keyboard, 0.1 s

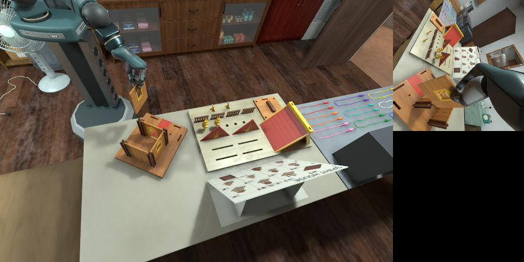R -187 489 513, -5 94 -33, 96 -4 -26, 0, tips 16 37 124, 16 53 125, 6 45 63. Base. Camera 1588, 7 84 54, 100 -8 0

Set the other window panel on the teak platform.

> a6 s23 e2
